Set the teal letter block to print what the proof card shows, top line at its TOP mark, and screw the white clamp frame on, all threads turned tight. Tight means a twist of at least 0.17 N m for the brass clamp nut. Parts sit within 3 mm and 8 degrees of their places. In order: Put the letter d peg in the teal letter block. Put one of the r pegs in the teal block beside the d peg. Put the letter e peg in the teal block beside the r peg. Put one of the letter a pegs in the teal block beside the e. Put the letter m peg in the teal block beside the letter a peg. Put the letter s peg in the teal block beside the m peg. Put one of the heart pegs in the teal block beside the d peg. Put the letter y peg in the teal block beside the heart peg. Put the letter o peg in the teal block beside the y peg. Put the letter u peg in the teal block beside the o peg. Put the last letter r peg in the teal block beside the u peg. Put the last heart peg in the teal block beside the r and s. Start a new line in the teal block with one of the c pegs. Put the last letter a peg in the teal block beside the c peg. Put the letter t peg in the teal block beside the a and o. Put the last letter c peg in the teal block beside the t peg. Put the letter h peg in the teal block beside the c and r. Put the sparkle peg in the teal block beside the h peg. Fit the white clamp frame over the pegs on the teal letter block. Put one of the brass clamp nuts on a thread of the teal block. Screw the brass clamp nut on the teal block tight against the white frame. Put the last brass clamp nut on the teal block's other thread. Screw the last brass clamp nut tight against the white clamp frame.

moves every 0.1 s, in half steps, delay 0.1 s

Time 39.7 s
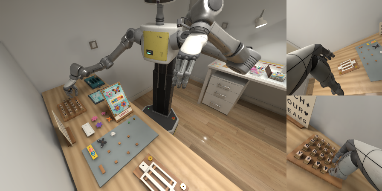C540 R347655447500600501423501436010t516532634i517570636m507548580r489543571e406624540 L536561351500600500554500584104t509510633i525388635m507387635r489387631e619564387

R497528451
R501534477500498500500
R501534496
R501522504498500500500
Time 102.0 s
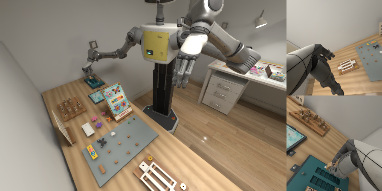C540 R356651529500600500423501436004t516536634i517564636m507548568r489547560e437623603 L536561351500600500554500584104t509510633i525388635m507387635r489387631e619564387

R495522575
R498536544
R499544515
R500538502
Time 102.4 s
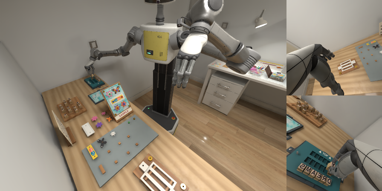C540 R355656545501600500423501436004t516536634i517564636m507548568r489547560e445620610 L536561351500600500554500584104t509510633i525388635m507387635r489387631e619564386

R502530500
R502516501
hold
R502498501
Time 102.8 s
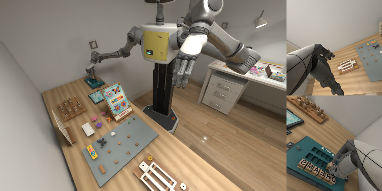C540 R355663545501600501423501436004t516536634i517564636m507548568r489547560e446623609 L536561351500600500554500584104t509510633i525388635m507387635r489387631e619564386

hold
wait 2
R502498500
hold
hold
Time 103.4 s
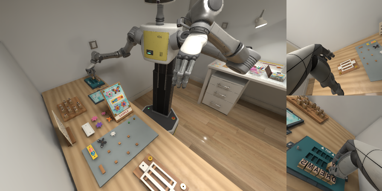C540 R355663545500600501423501437004t516536634i517564636m507548568r489547560e446623609 L536561351500600500554500584104t509510633i525388635m507387635r489387631e619564386

hold
R498502500
R496506501
R496508501500502500500
R496508501
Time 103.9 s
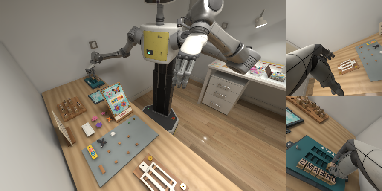C540 R354664545501600501423501437004t516536634i517564636m507548568r489547560e446623608 L536561351500600500554500584104t509510633i525388635m507387635r489387631e619564386

R498506500
R502504501
R502502501
hold
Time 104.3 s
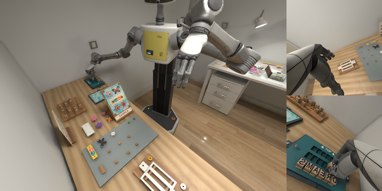C540 R354666545501600501422501437004t516536634i517564636m507548568r489547560e446624608 L536561351500600500554500584104t509510633i525388635m507387635r489387631e619564386

hold
R502502501
R502504501t502508498i501492498
R500504500501500498500t500503499i500497499
R498504499504500493500t500499500i500500499
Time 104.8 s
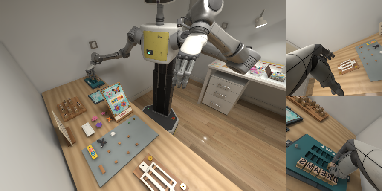C540 R354667545501600501422501437004t516536634i517564636m507548568r489547560e446624607 L536561351500600500554500584104t509510633i525388635m507387635r489387631e619564386

R497504497508500490500i500501500
R497502495511500487500t500499500i500501500
R497500497508500492500i500501500
R498492499503500497500t500498500i500503500
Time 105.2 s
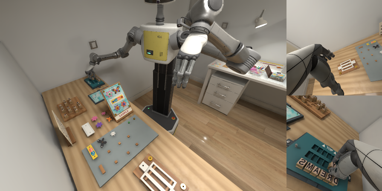C540 R353668544508599506423510438007t516534634i517566636m507548568r489547560e440622606 L536561351500600500554500584104t509510633i525388635m507387635r489387631e619564386

R499468496t500498500
R497446486t500498499e479486497
R485450454t500499500i500502500m500500502r500499502e461496474
R473466420499498502500t500501500i499501500m500499505r500499505
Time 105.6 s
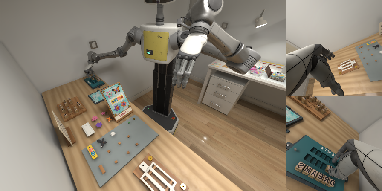C540 R352662543509599508423512438011t515531634i517569636m507548568r489547560e437620606 L536561351500600500554500584104t509510633i525388635m507387635r489387631e619564387

R467478403497498503500r500499506
R466486401m499499507r500499506
R468488401497500503500m499500505r500499505
R468490401497500505500m500501504r500498504
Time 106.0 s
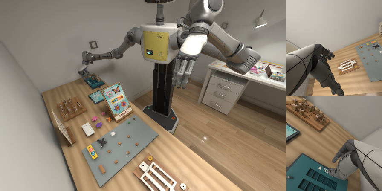C540 R345657523508599507423511437010t516532634i516570636m507547573r489545567e425621593 L536561351500600500554499584104t509510633i525388635m507387635r489387631e619564386

R468492401497500505500m500500502r500499503
R468492399497500505500m500500502
R468492399497500505500m500500502
R468494399497498505500m500500502
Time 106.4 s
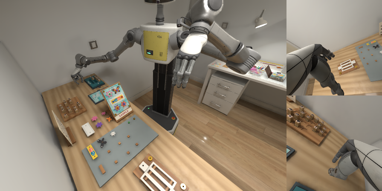C540 R338656501506600505423508437010t516532634i516570636m507547578r489543571e414622576 L536561351500600500554500584104t509510633i525388635m507387635r489387631e619564387

R468496401497498505500m500500502
R468496399495500505500
R468496399
R468498401497500505500
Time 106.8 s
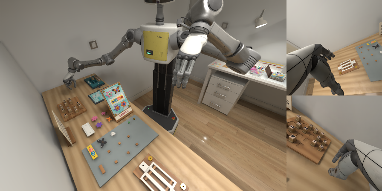C540 R330655478504600504423505436010t516532634i516570636m507547580r489544571e406622556 L536561351500600500554500584104t509510633i525388635m507387635r489387631e619564387

R469500403497498505500
R470504408497498505500
R476516425497500505500
R486528448497500505500
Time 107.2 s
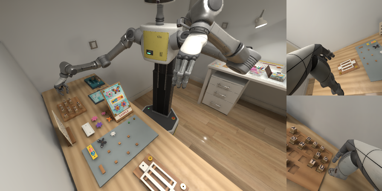C540 R322655457502600502424503436010t516532634i516570636m507547580r489544571e401618535 L536561351500600500554500584104t509510633i525388635m507387635r489387631e619564387

R494536475
R501536494497500503500
R503524503
hold
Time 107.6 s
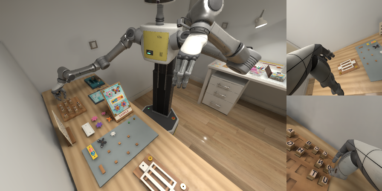C540 R320662449501600501424501436010t516532634i516570636m507547580r489544571e402618527 L536561351500600500554500584104t509510633i525388635m507387635r489387631e619564387

hold
hold
R504508501
R504518501500502500500t500501500i500497500
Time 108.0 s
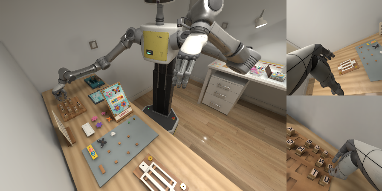C540 R320663450500600500424501436010t516532634i516570636m507547580r489544571e402619527 L536561351500600500554500584104t509510633i525388635m507387635r489387631e619564387

R502520501t501504500i501494500
R502518501i501494500
R502510501t501504501i501495500
Rt500501500i500497499
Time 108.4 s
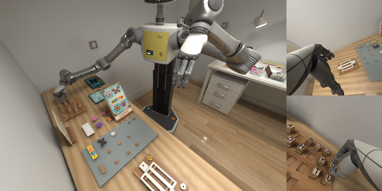C540 R320668450500600501423501436005t516535634i517566636m507547580r489544571e403620526 L536561351500600500554500584104t509510633i525388635m507387635r489387631e619564387

Rt500505498i501493497m500500499r500500499
Rt501510496i502489496m500500496r500500497
Rt501511496
R502494501t501511497i501490497m500500496r500500497
